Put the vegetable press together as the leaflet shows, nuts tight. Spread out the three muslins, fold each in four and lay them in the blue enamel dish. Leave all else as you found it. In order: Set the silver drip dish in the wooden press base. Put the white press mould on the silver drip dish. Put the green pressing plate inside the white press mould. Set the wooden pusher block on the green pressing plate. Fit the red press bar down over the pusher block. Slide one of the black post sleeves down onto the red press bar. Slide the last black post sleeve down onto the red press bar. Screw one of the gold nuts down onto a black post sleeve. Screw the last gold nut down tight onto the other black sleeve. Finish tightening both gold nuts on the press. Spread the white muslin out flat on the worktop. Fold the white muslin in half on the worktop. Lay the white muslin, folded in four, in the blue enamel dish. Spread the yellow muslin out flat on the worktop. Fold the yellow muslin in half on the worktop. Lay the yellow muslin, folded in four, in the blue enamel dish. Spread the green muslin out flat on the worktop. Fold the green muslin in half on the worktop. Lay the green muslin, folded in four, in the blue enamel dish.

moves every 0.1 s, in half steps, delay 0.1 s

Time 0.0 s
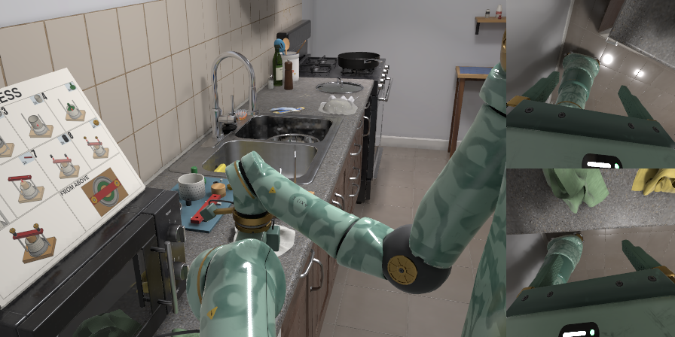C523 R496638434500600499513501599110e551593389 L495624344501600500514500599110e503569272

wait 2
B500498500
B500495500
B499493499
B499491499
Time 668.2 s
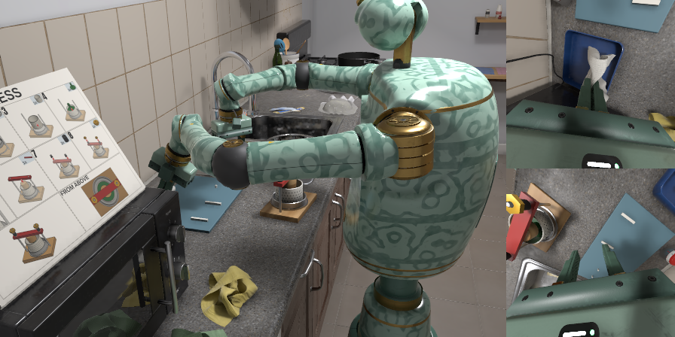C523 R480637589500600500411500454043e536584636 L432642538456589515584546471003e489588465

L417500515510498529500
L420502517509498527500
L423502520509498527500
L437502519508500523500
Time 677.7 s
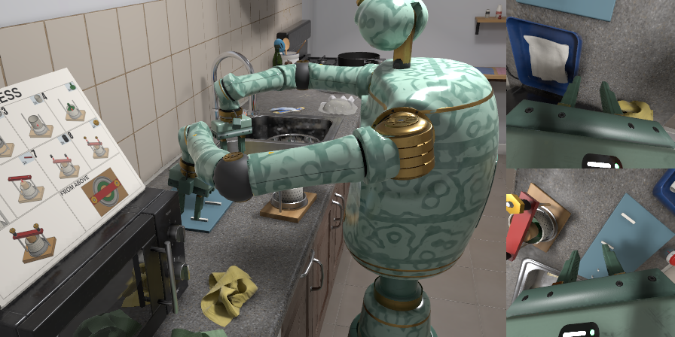C523 R480637589500600500411500454043e536584636 L455652532485599506593517467037e490594462

L582484472494504485500
L582486472495504487500
L582488472495504487500
L581492471495504487500
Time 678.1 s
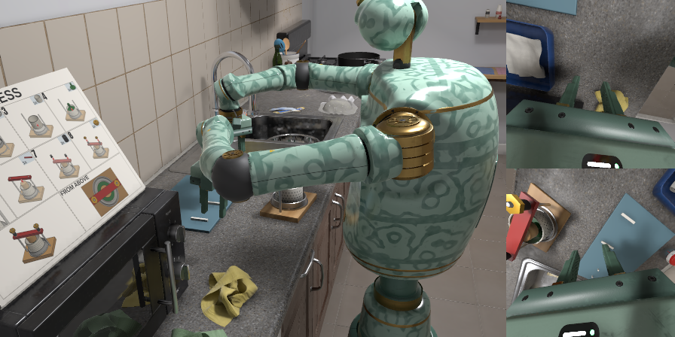C523 R480637589500600500411500454043e536584636 L472648526493600503593507463040e490590454

L566496475497502488500
L547498482498502492503
L526500489
hold
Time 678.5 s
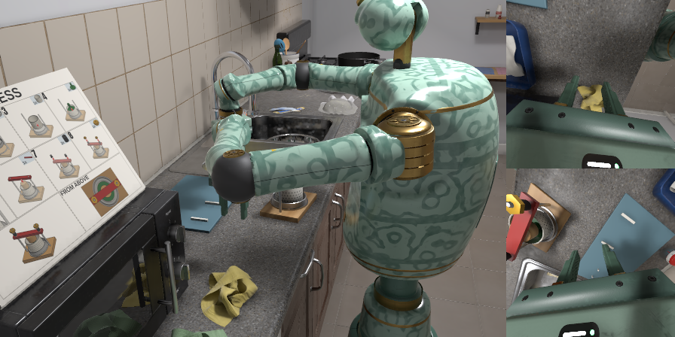C523 R480637589500600500411500454043e536584636 L484647521499600501592501461043e490587449

hold
hold
hold
hold
L506500484
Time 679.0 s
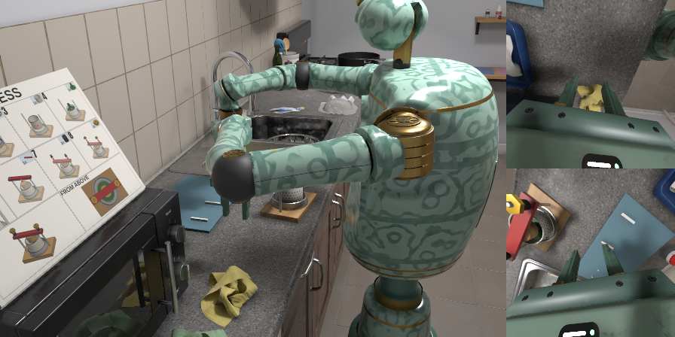C523 R480637589500600500411500454043e536584636 L484647521500600500592500461043e490587449

L513500462500502500500
L518502435500504500500
L520504418499506498500
L518508412499508498500
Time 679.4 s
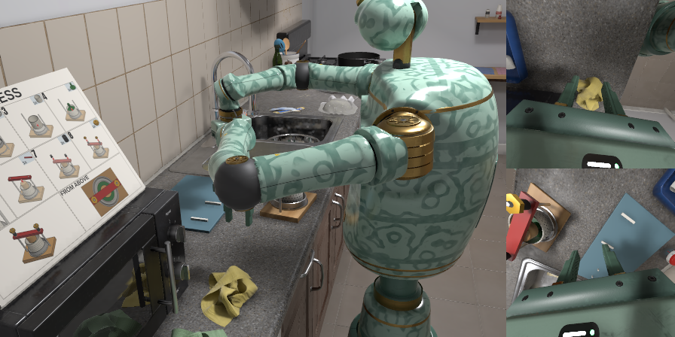C523 R480637589500600500411500454043e536584636 L487648511500600500592501460043e492587441

L514512412500508500500
L504514412498506501500
L496516412498508499500
L486524415498510499500
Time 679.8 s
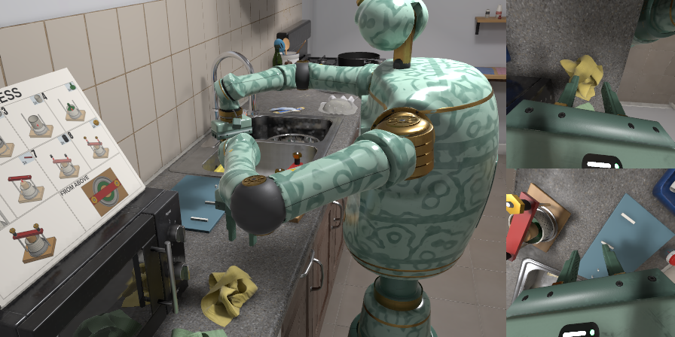C523 R480637589500600500411500454043e536584636 L489650492500600500589500455043e499589423

L479532419500512500500
L476542426500514500500
L477550429498514501500
L479558435498514501500
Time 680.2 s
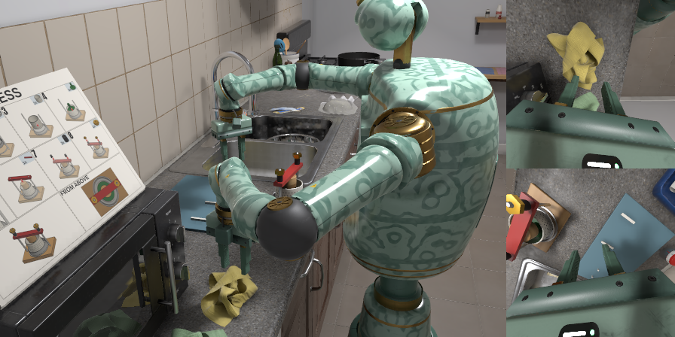C523 R480637589500600500411500454043e536584636 L485658476500600501584500446043e510592410

L482558441500512500500
L487548452500510500500
L491536465
L494518483499504502500
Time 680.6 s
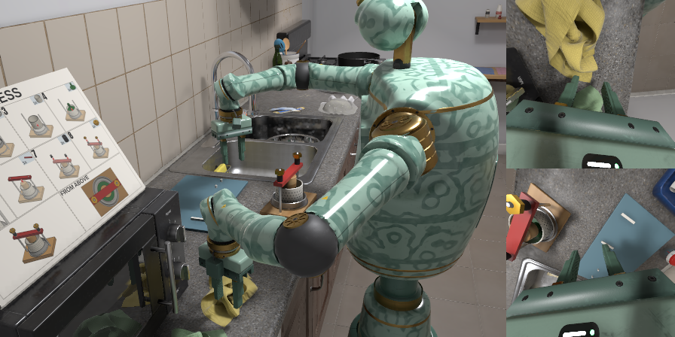C523 R480637589500600500411500454043e536584636 L481670463501600500580499440043e517597404

hold
L500498500500500500500
hold
L502500499
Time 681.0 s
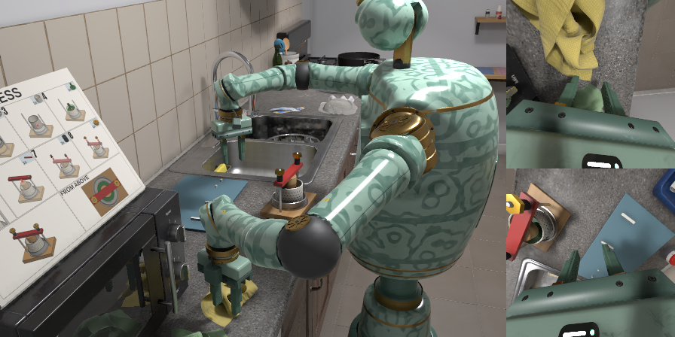C523 R480637589500600500411500454043e536584636 L480671462500600500579500439043e517597404

hold
L500508500
L500518500498500499500
L499528498497500497500
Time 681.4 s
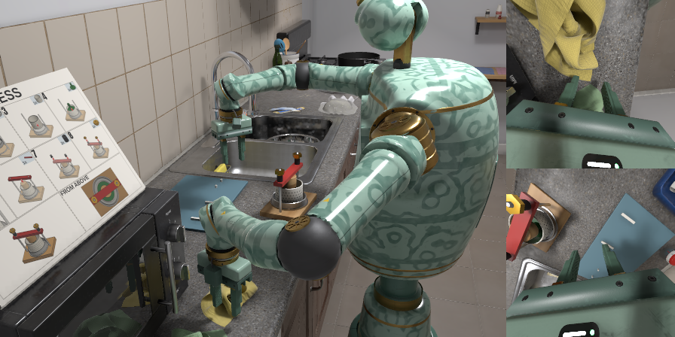C523 R480637589500600500411500454043e536584636 L480672462500600500579499439043e517597404

L499534496497500497500
L497530497497500497500
L500522500
L500510500
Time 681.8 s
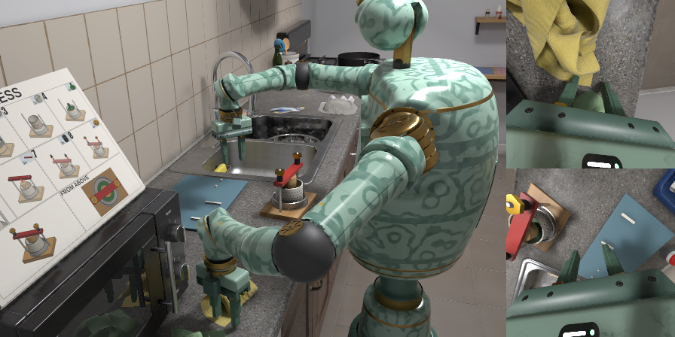C523 R480637589500600500411500454043e536584636 L480679462503600497579496439043e515600406

hold
L502500499
L502500499
hold
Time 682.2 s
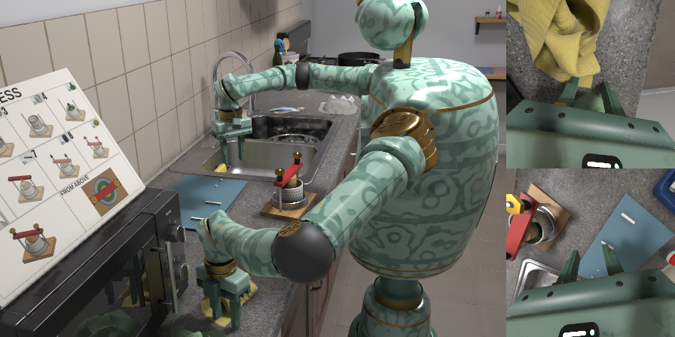C523 R480637589500600500411500454043e536584636 L480680462503600498579496439043e516601406

L500500500
L500502500
hold
L502504499
hold
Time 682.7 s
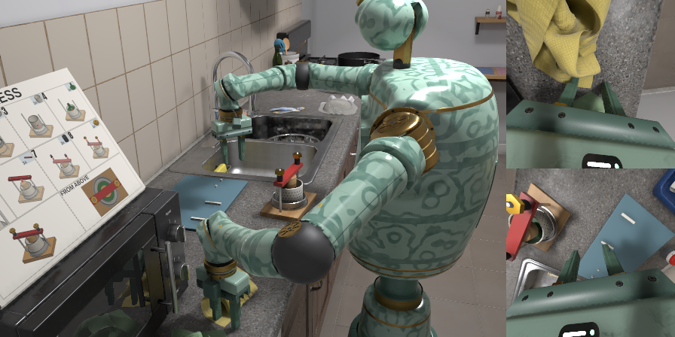C523 R480637589500600500411500454043e536584636 L480680462503600497579496439043e515601407

L502504499
L506504498
L512504497
L514502496
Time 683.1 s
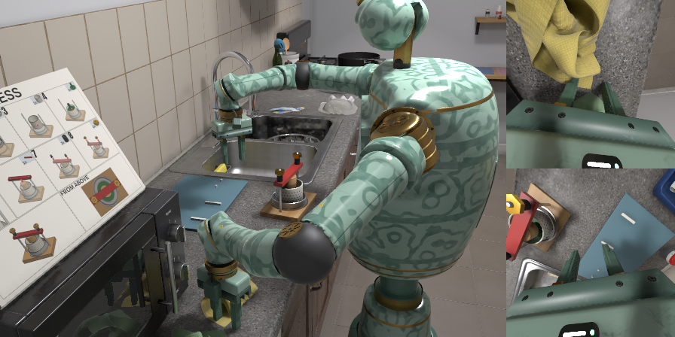C523 R480637589500600500411500454043e536584636 L481681462502600498579497439043e516601406

L515502496
L515502496
L515502496
L514504498
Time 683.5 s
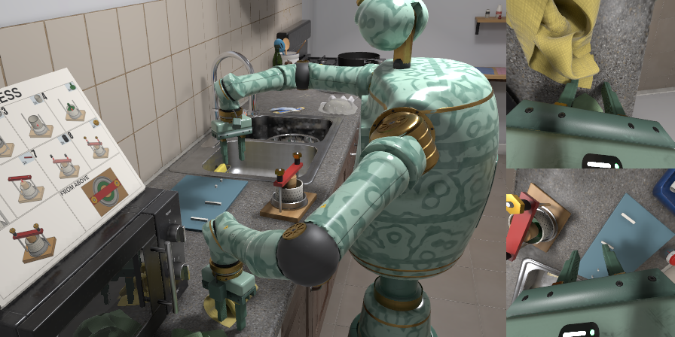C523 R480637589500600500411500454043e536584636 L483681461503600498579497439043e517601405

L514502498
L515502496
L514502496
L510502497
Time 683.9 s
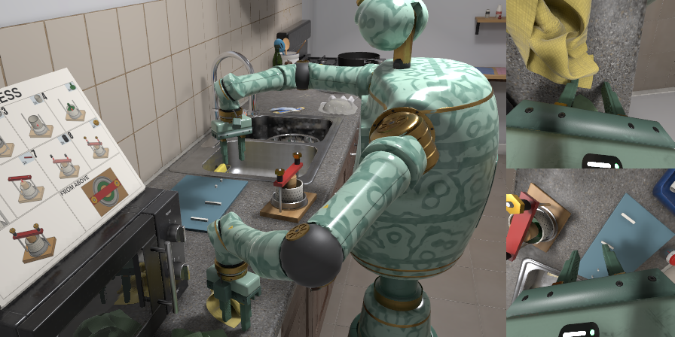C523 R480637589500600500411500454043e536584636 L486681461503600498579497439043e518600404

hold
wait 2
L502498499
L500492500500500500500
L495486503502500501500
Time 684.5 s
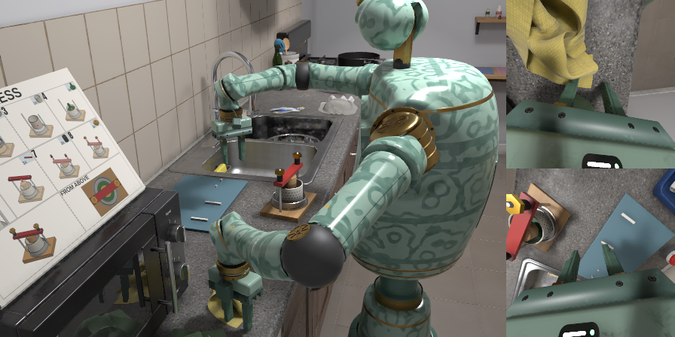C523 R480637589500600500411500454043e536584636 L486680461503600498579496439043e519600403

L490482509503500503500
L485486512
L481492515502500501500
R500500500 L483496513
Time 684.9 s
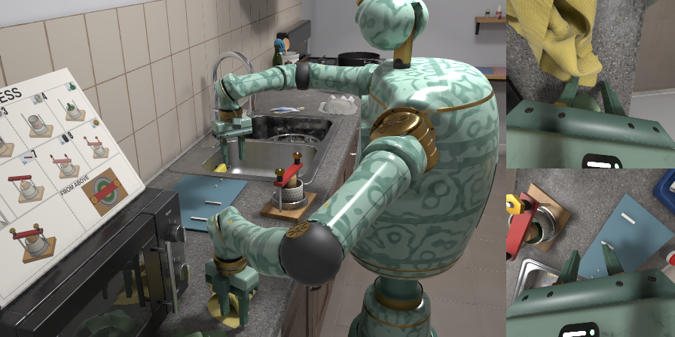C523 R480637589500600500411500454043e536584636 L484677463501600499579499439043e518600404

L490498509501500502500
L495500505
hold
hold
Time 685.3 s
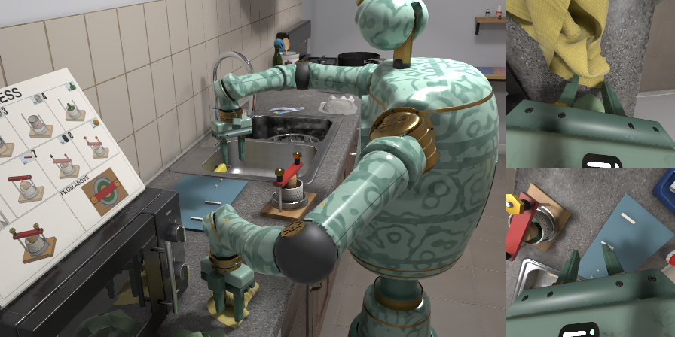C523 R480637589500600500411500454043e536584636 L481677464500600500579500439043e516600405

hold
L499508498
L497516497501498502500
L497512497
L498504499
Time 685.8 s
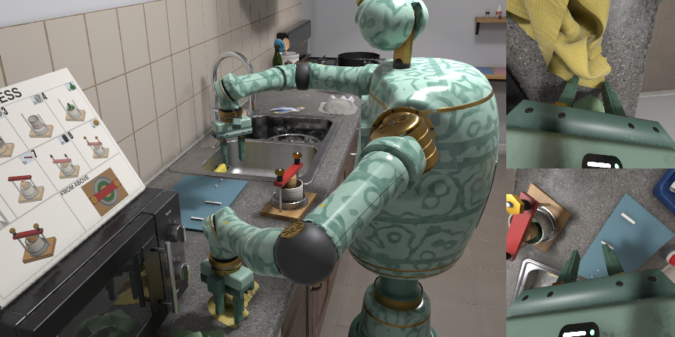C523 R480637589500600500411500454043e536584636 L481679464500600500579500439043e516601406

L500500500
hold
hold
L500502500
L500504500
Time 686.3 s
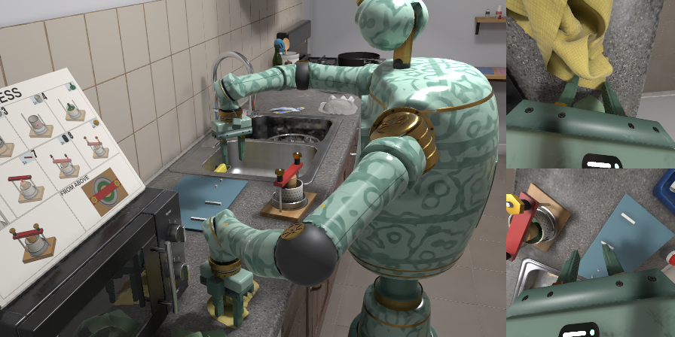C523 R480637589500600500411500454043e536584636 L481680464500600500580500439043e517601406

L502506499
L502506499
L500508500502500499497
hold
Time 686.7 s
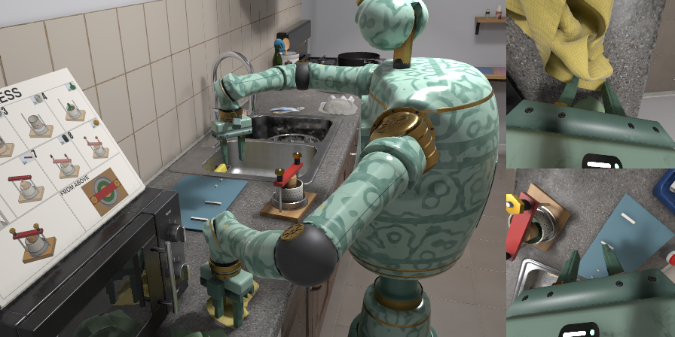C523 R480637589500600500411500454043e536584636 L481681464500600500580500439042e517602406

L502508499500500500500
hold
L500506500
hold
L500506500501500502503
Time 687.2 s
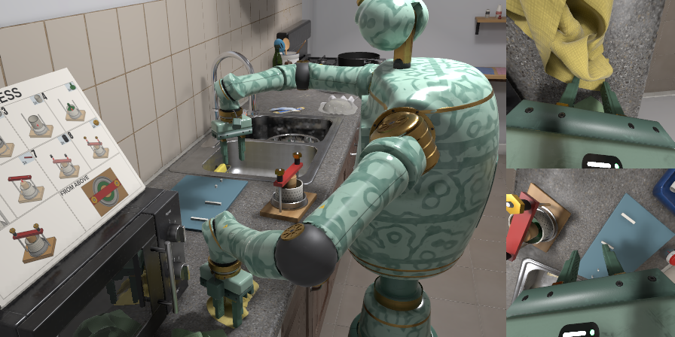C523 R480637589500600500411500454043e536584636 L481681464500600500579500439040e516602406

hold
hold
L502506499500500500497
hold
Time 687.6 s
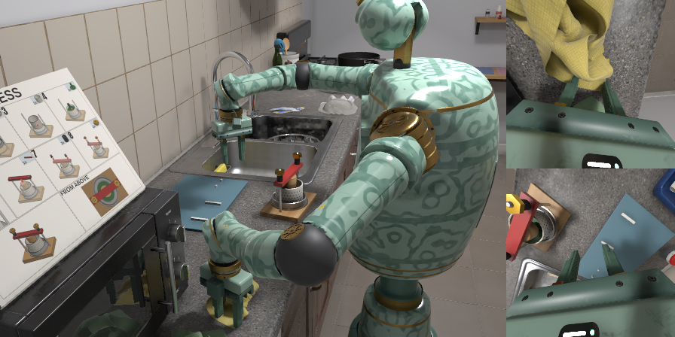C523 R480637589500600500411500454043e536584636 L481681464500600500579500439042e516602406

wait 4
L502506499500500500503
hold
hold
L502506499500498500497
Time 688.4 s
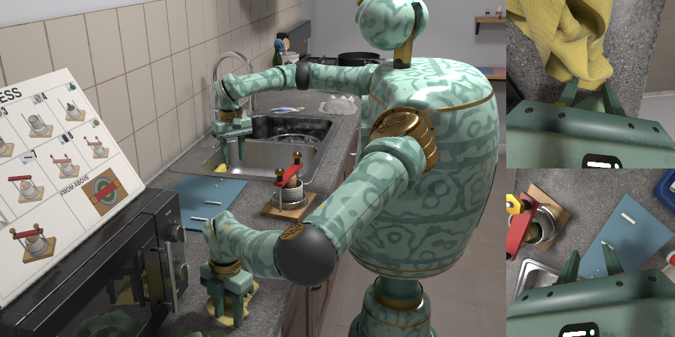C523 R480637589500600500411500454043e536584636 L481681464500600500579500439043e516602406

hold
hold
hold
hold
L499506498500500500495
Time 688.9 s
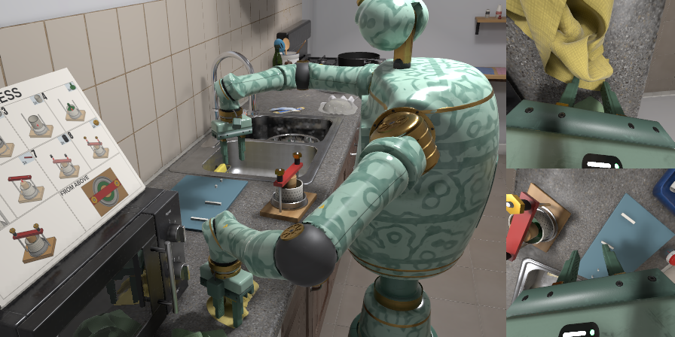C523 R480637589500600500411500454043e536584636 L481681464500600500580500439040e516602406

hold
hold
hold
L502508499500500500496
